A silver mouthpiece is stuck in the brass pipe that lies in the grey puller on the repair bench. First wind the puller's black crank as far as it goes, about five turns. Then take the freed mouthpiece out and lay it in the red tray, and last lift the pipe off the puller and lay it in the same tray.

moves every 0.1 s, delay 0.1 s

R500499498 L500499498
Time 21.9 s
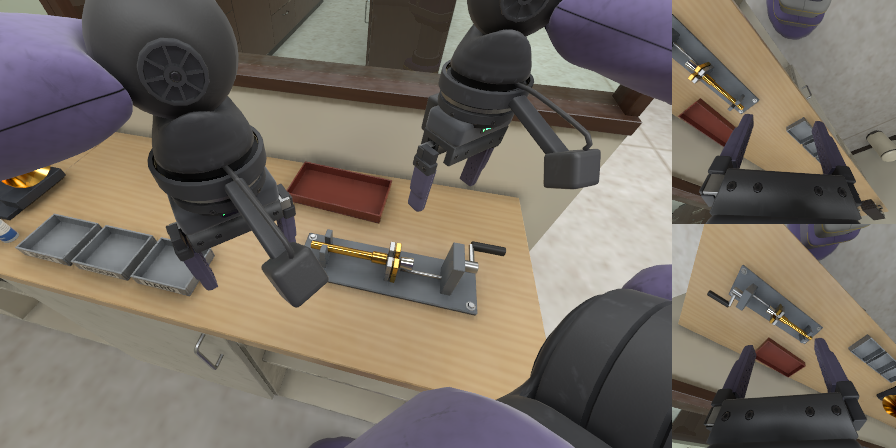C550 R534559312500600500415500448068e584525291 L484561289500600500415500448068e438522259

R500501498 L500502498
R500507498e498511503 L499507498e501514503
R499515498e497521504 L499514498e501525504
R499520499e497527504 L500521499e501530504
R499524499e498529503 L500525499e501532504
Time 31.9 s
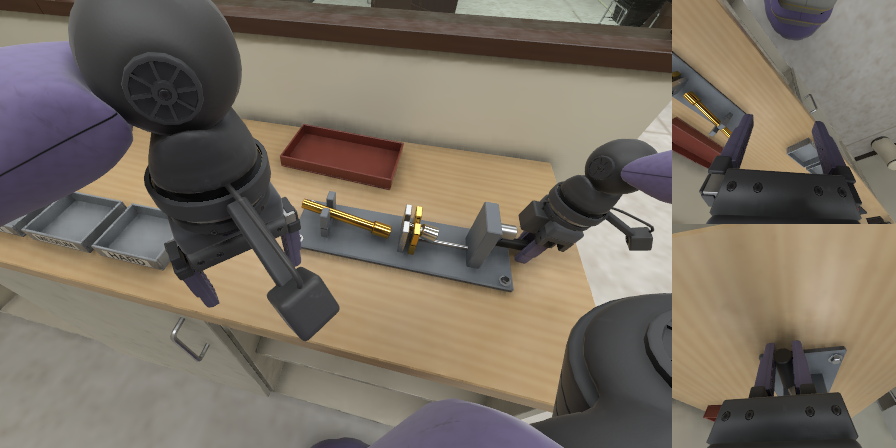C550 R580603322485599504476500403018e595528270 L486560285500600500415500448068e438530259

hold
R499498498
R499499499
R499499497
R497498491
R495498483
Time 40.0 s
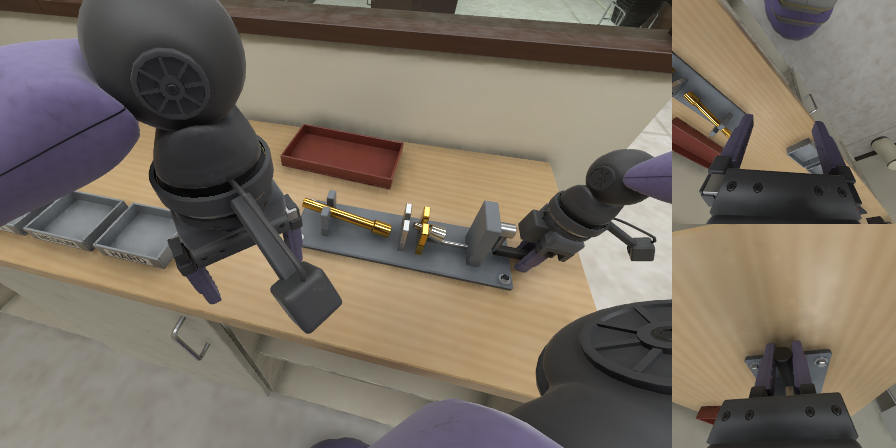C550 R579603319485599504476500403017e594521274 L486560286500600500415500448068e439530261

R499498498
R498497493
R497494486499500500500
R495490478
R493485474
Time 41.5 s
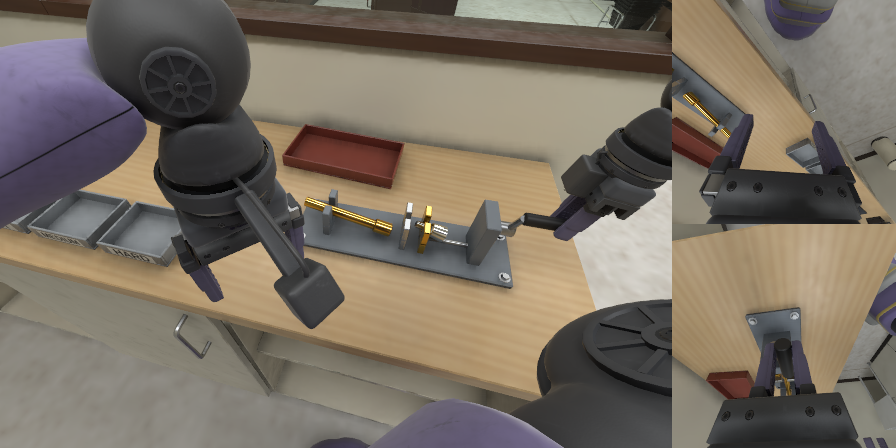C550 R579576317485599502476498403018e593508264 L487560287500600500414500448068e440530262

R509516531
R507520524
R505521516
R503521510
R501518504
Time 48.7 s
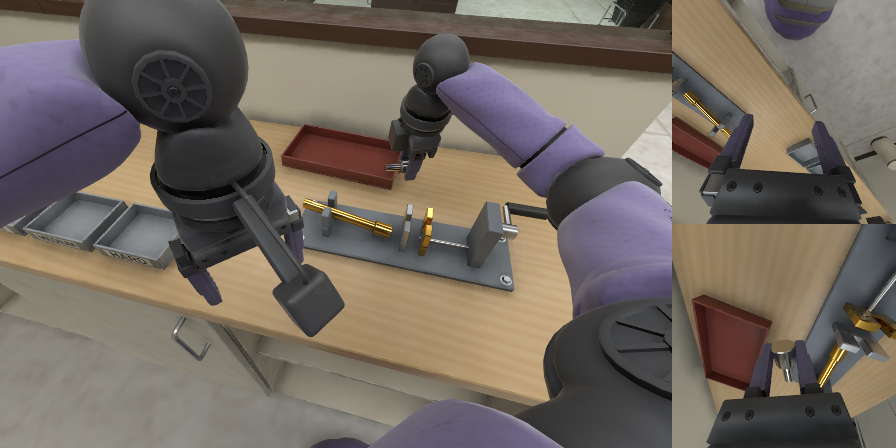C550 R534585355499598518517518403025e566551301 L487560286500600500415500448068e440530260

R484504535509487493500
R485503533508487493500
R488502525507489494500
R492501516505493496500
R496500508503496498500
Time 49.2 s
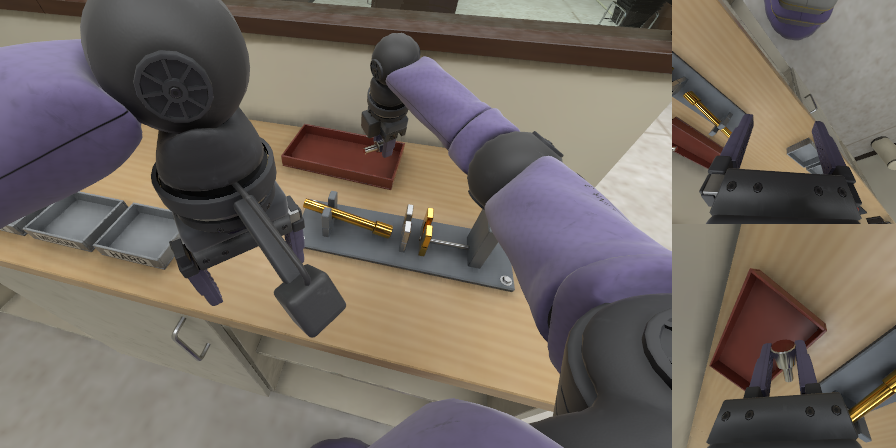C550 R526587373505595531542526413025e548549308 L487560286500600500415500448068e440530260

R498499502502498499500
hold
hold
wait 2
R499498496
hold
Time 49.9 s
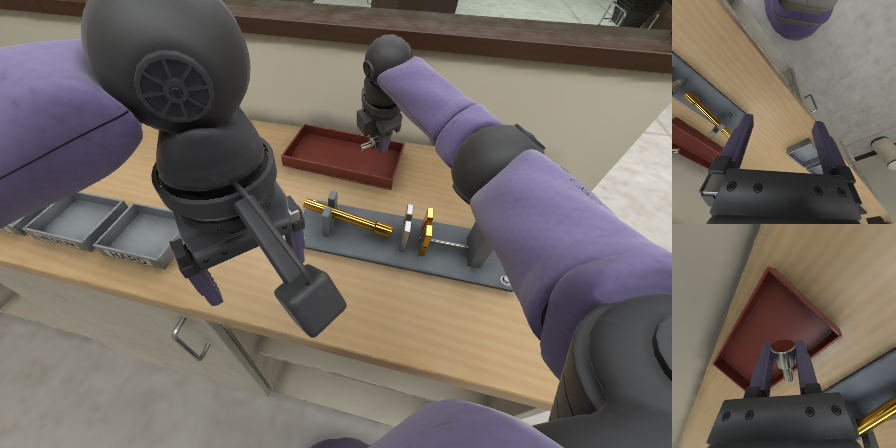C550 R525588376506594533546527415025e545547309 L487560286500600500415500448068e440530260

hold
hold
R501508497
R501518497
R500521498
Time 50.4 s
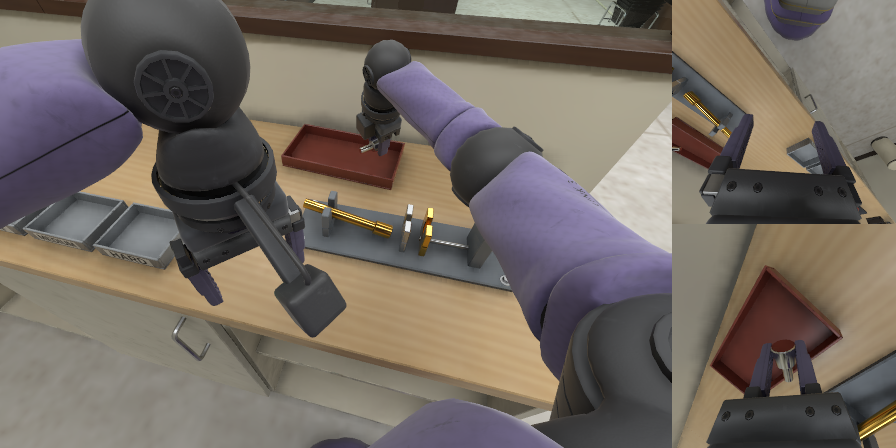C550 R525591376506594533546527415025e545548309 L487560286500600500415500448068e440530260

R500519498
R500514497
R500509496
R500507496
R500506496
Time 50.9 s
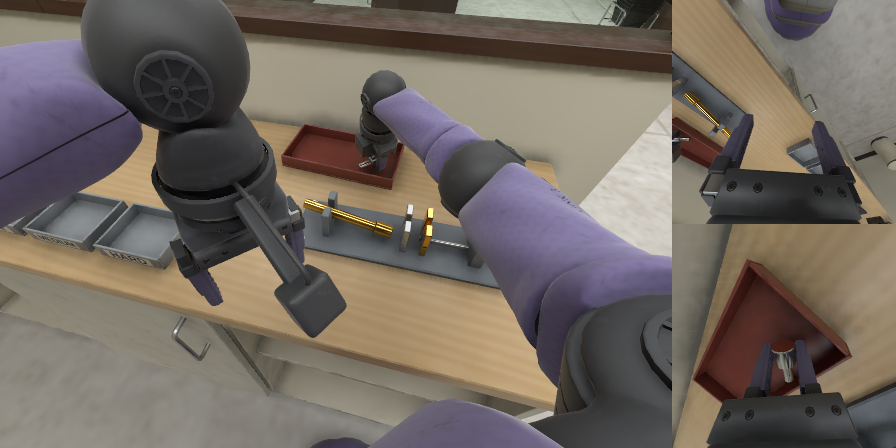C550 R525600377506594533546527415025e542551308 L487560286500600500415500448068e440530260

hold
R500499497500500500510
R499498499
R498497499
R498497498
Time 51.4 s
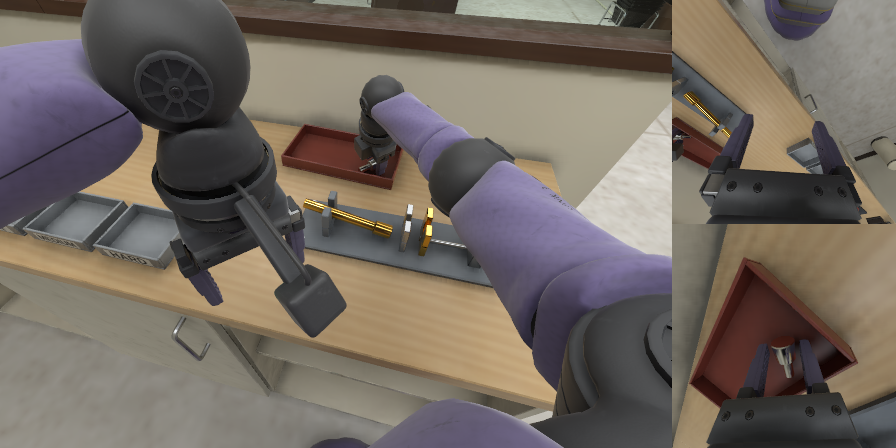C550 R524602378506594533546527415035e539551308 L487560286500600500415500448068e440530260

hold
hold
hold
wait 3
R500486493
R500473490
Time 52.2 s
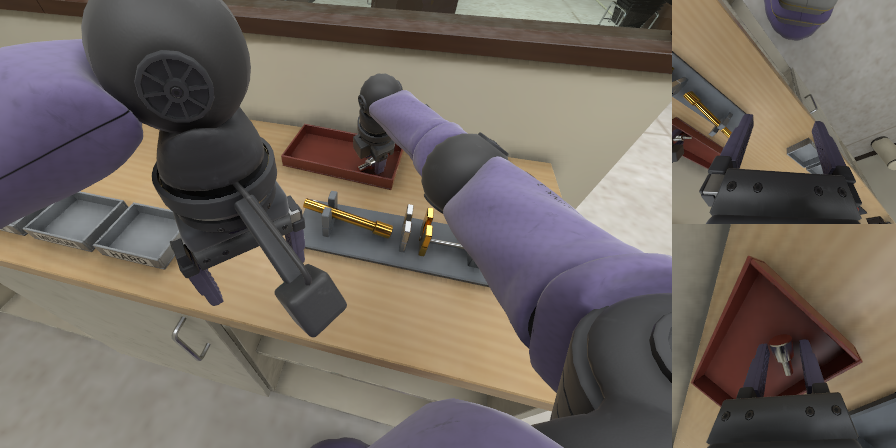C550 R524601378506594533546527415035e537550308 L487560286500600500415500448068e440530260

R500468486500502501500
R498469481499504503500
R495476473498509506500
R494484465497513509500
R494488462496514510500
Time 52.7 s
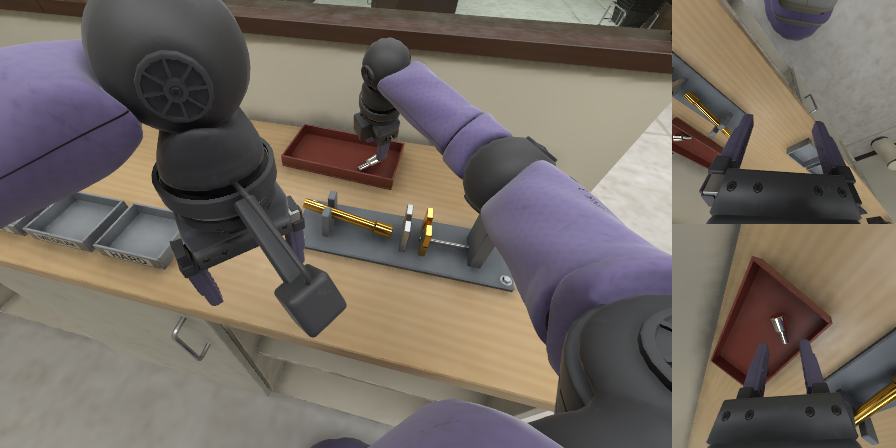C550 R523587370504595532538528412035e550551307 L487560286500600500415500448068e440530260

R494490462496514510500
R494490462496515510500e518504493
R494490462496515510500
R493491463495515510500
R493491463495515510500e514500493
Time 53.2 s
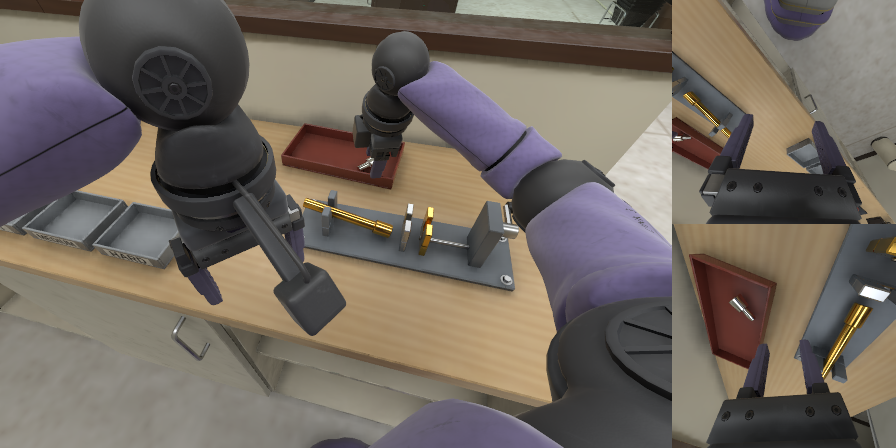C550 R520581350494596526507527404035e562554302 L487560286500600500415500448068e440530260

R494490463496515510500e516495493
R494490464496514510500e514497493
R495493471496511508500
R496495480497507506500
R497497489498504503500
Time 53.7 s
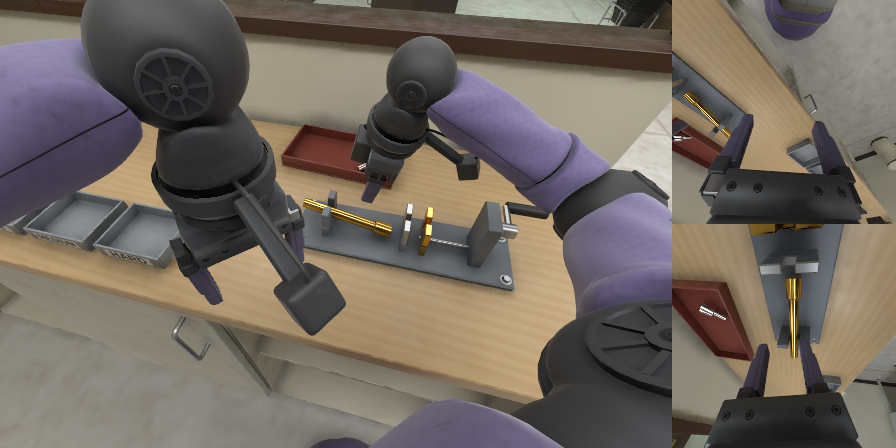C550 R516576333483596523478519404035e570553299 L487560286500600500415500448068e440530260

R499498494499502501500
hold
hold
hold
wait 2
R500499500
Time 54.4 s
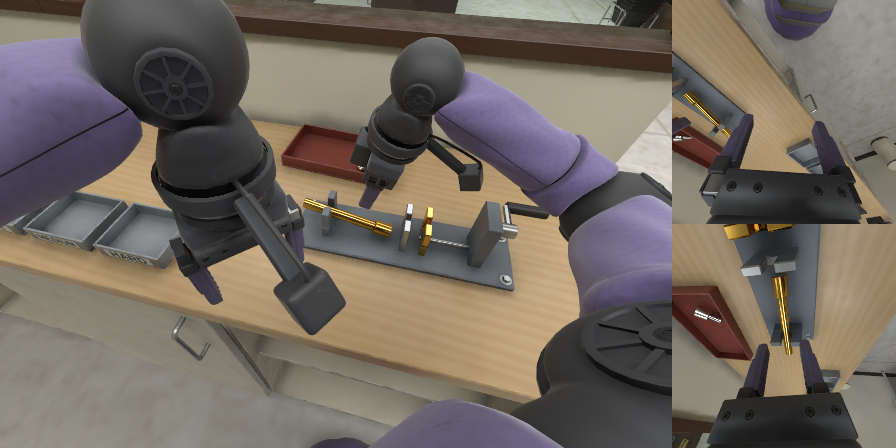C550 R516576330481596522474516405035e571553298 L487560286500600500415500448068e440530260

hold
hold
hold
R497511501
R494524504
R493529506
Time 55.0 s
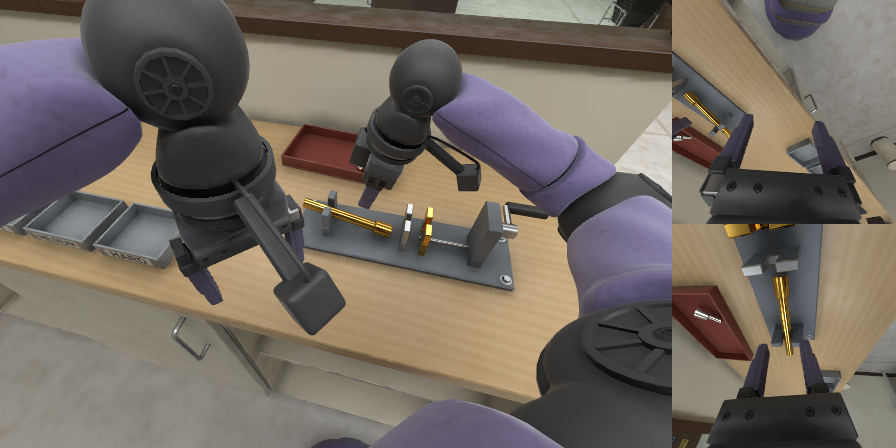C550 R515578331481596522474516405035e571554298 L487560286500600500415500448068e440530260

R493530506
R494526504
R496520503
R497517502
R497514502500501500500
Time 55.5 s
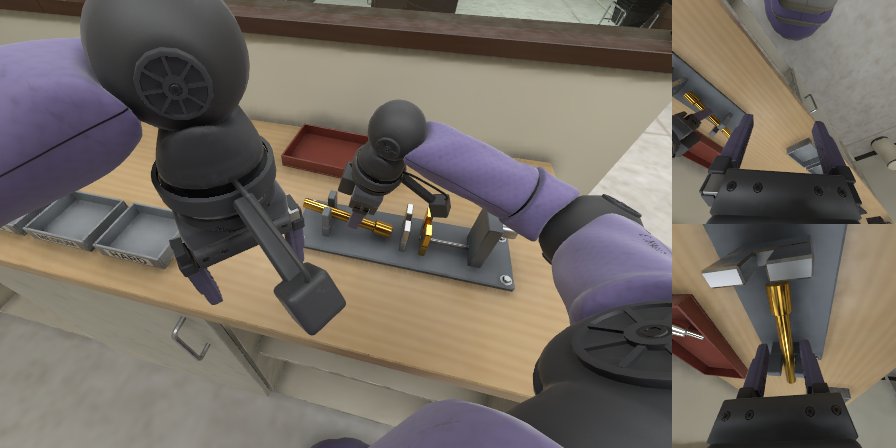C550 R512593334481596521474516405035e568560296 L487560286500600500415500448068e440530260

R498507501
R499501499
hold
R500499498501500500465
hold
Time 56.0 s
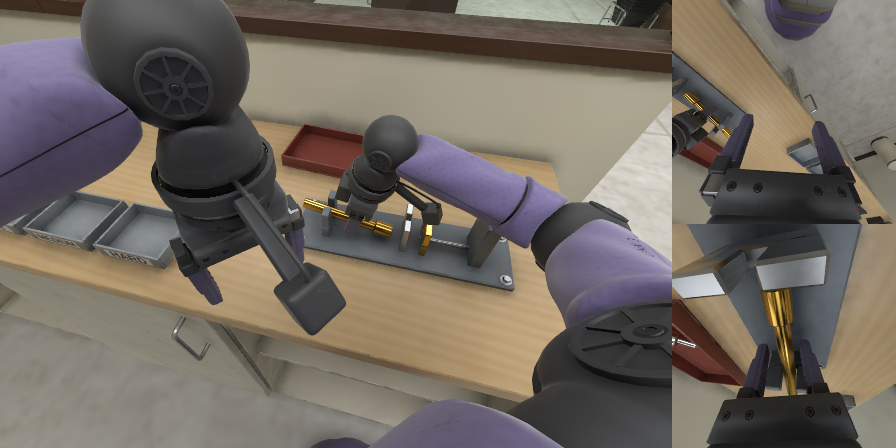C550 R511597335482596521473516405035e567561296 L487560286500600500415500448068e440530260

hold
hold
hold
hold
R500490499
R500480499
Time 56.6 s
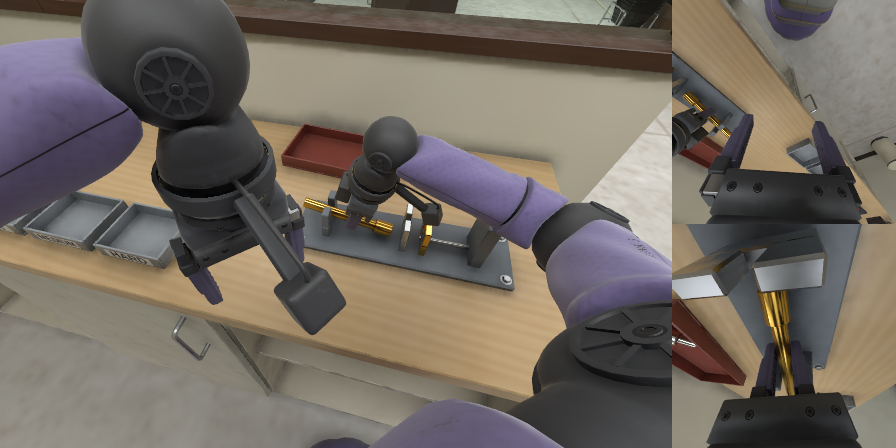C550 R511597335482596522473517405016e567561296 L487560286500600500415500448068e440530260

R500473499
R500469500
R500467507502499498500
R501469515505497497500
R501484529509495495500
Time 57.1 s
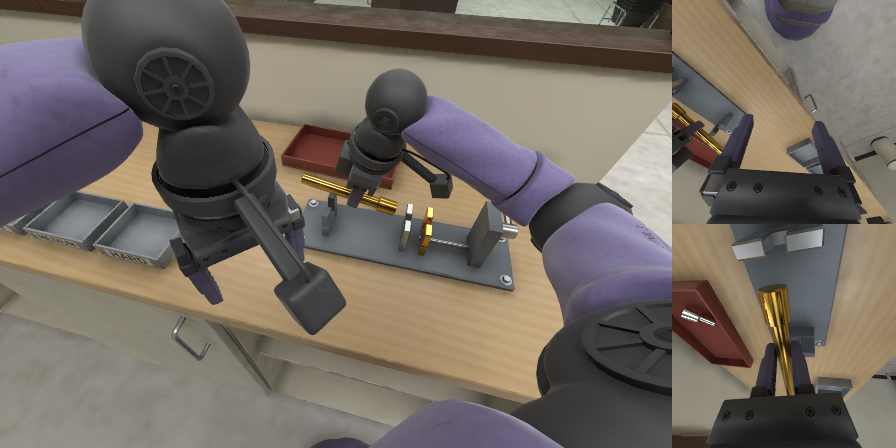C550 R511583337483596523474518405016e565557300 L487560286500600500415500448068e440530260

R501500541512494493500
R502507545514493493500
R502508546515492492500
R502508546515492492500
R502507545515493493500
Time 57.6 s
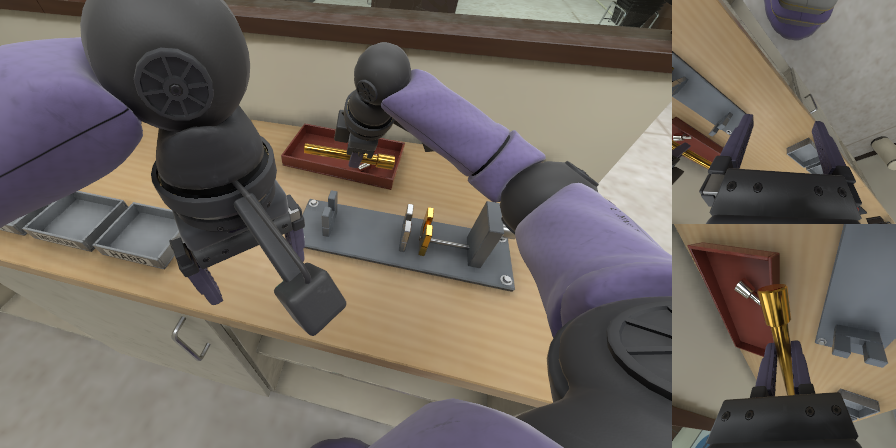C550 R512582359490591541489540409016e558554304 L487560286500600500415500448068e440530260

R502507545515493492500
R501506542514493492500
R501505533511494494500
R501503522508496496500
R501501511505498498500
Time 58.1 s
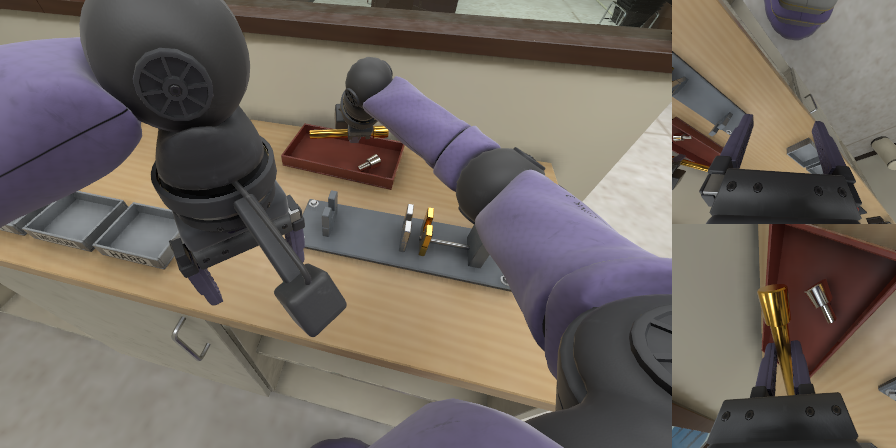C550 R513586383494580560507560421016e546553307 L487560286500600500415500448068e440530260

R500500502503499499500
R500499498
hold
hold
hold
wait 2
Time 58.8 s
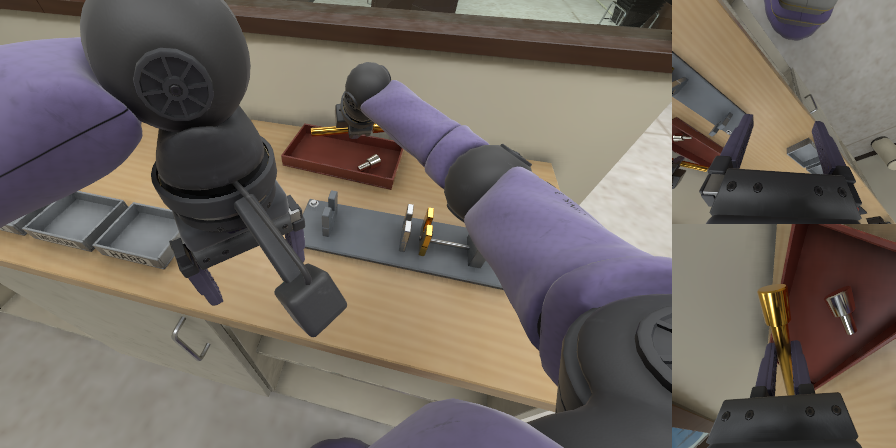C550 R513587387495577564510564424016e544552307 L487560286500600500415500448068e440530260

R500498496
hold
hold
hold
R500508499
R499518501
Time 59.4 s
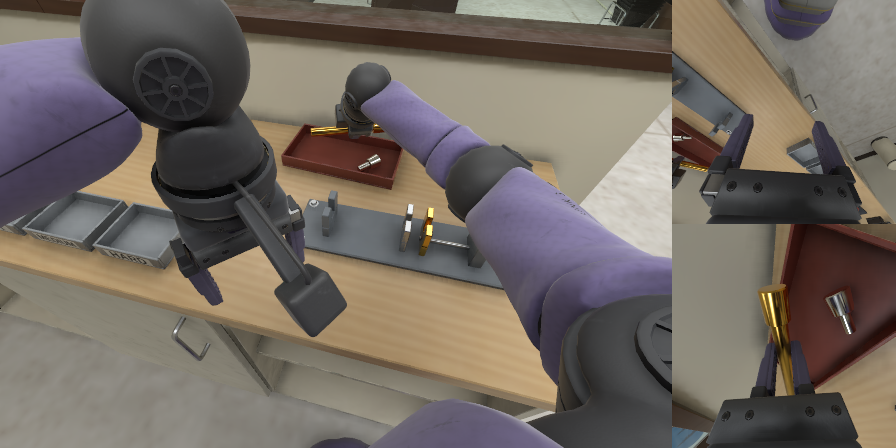C550 R513587387495577564510564424016e544552307 L487560286500600500415500448068e440530260

R499521501
R499519500500499500500
R500514499
R501509498
R500506496
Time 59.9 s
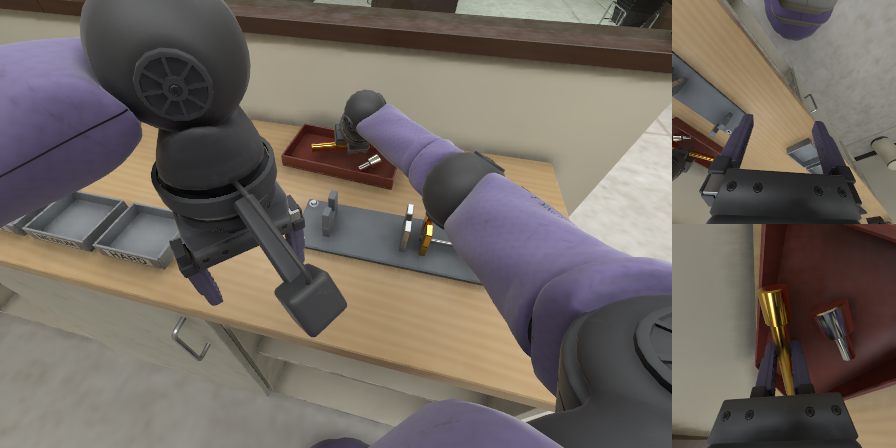C550 R512598389494577564511564424016e538554307 L487560285500600500415500448068e440530260

R500504496
R500502496
R500499496500500500511
R500496497
R500495498
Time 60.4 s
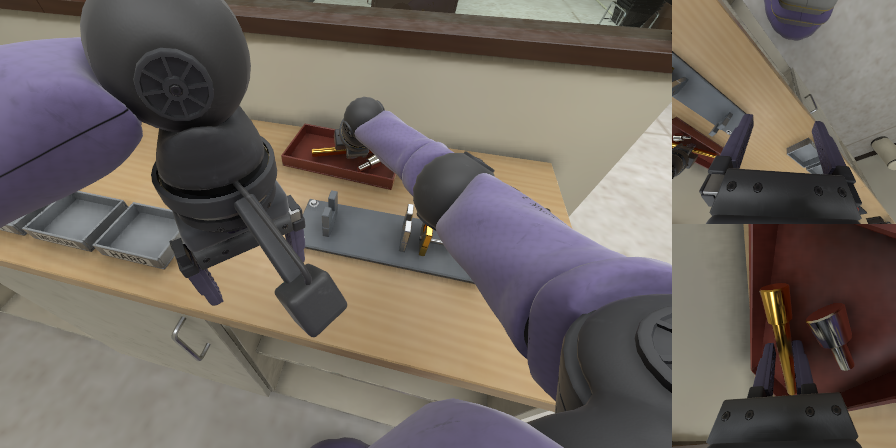C550 R512600389494577564511564424026e536554307 L487560286500600500415500448068e440530260

hold
hold
hold
R501497495
hold
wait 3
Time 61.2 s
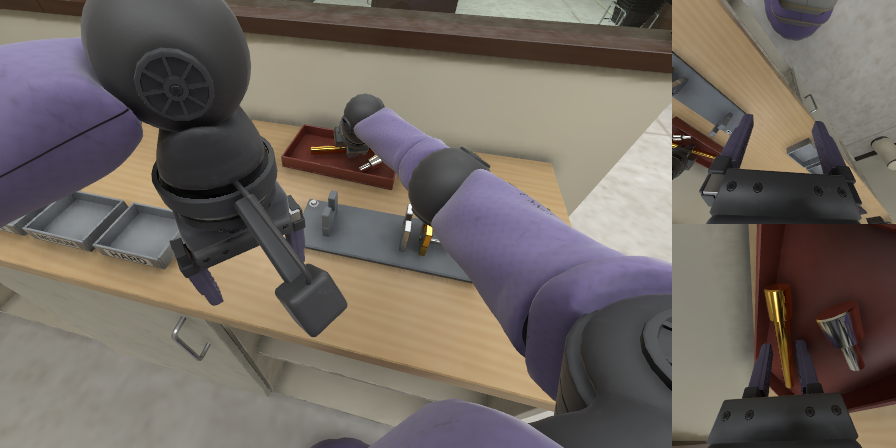C550 R512600390494577564511564424027e534553307 L487560286500600500415500448068e440530260

hold
R501497494
hold
hold
hold
R501486492
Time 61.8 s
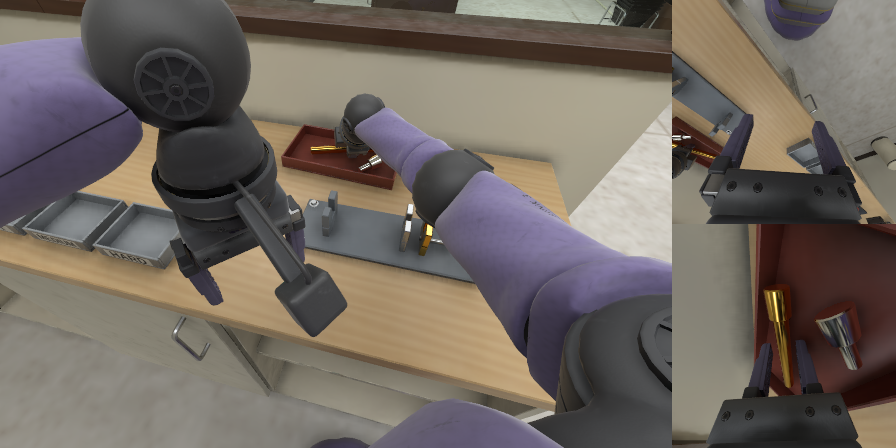C550 R512599390494577564511564424027e535554307 L487560286500600500415500448068e440530260

R501475487501500500540
R502470484500500500540
R502468482500500500540
R503465477500500500537
R505462473
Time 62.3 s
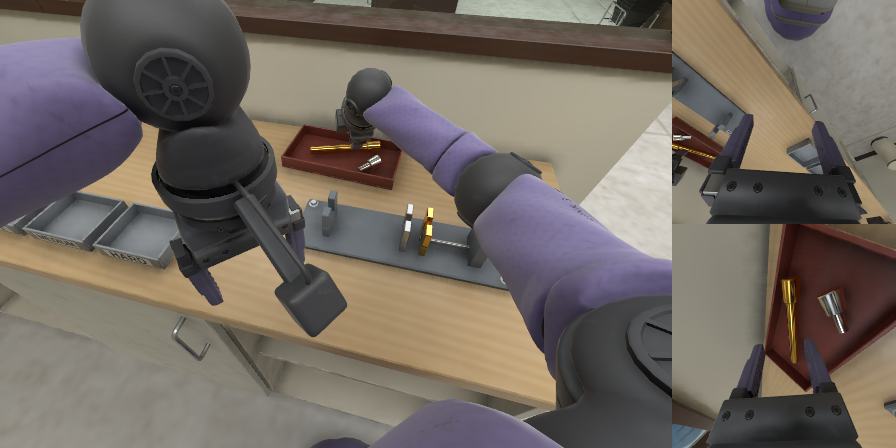C550 R513585383494577564511564424052e547554306 L487560286500600500415500448068e440530260

R506462470
R506463469
R504469473
R503477480
R502487489
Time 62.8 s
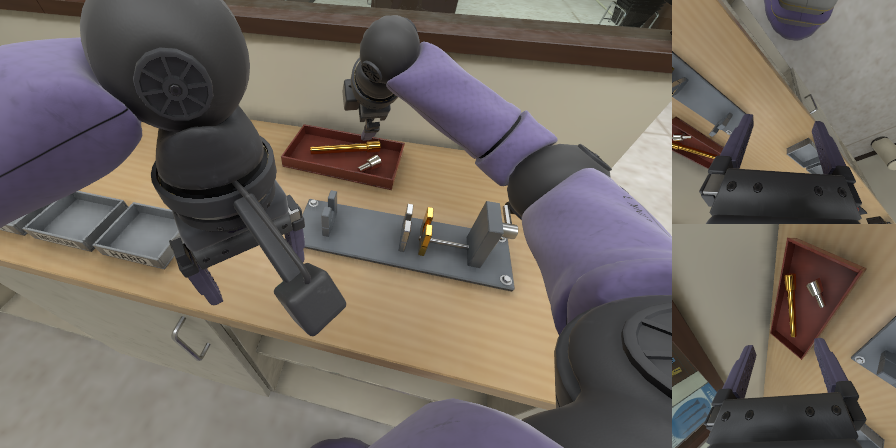C550 R516567369494577564511564424068e559550305 L487560286500600500415500448068e440530260

hold
hold
hold
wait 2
R499499499
R499500500
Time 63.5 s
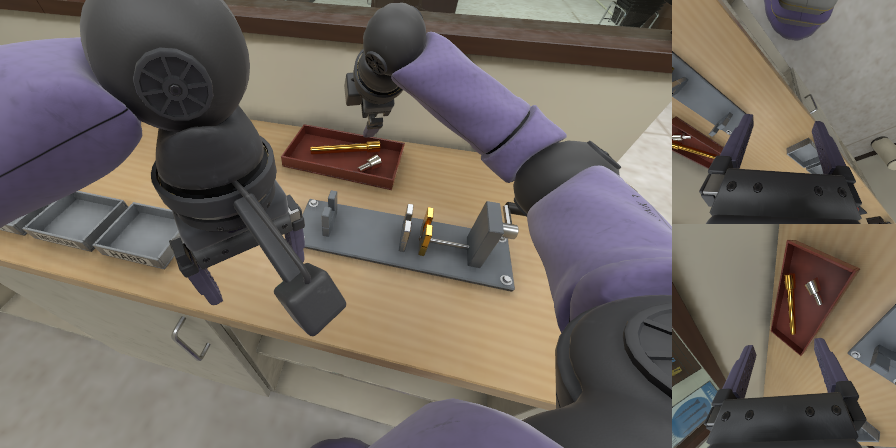C550 R516565367494577564511564424068e560549305 L487560286500600500415500448068e440530260

R499500500
hold
hold
hold
hold
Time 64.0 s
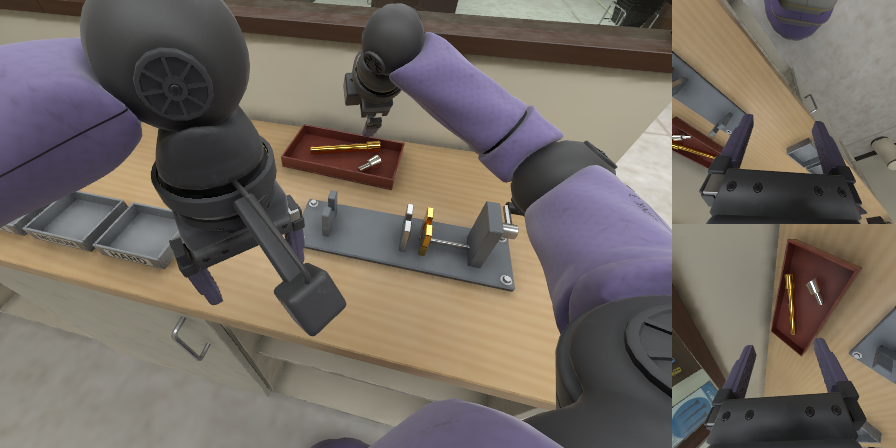C550 R516565368494577564511564424068e560549305 L487560286500600500415500448068e440530260

hold
hold
hold
hold
hold
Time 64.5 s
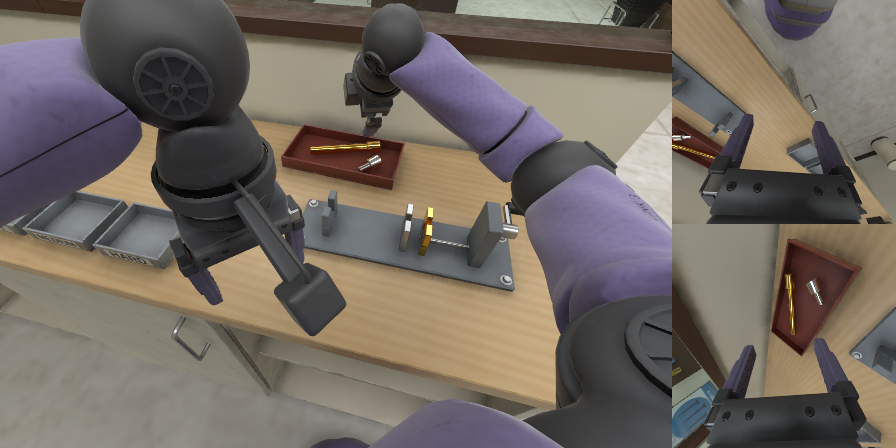C550 R516565368494577564511564424068e560549305 L487560286500600500415500448068e440530260

done
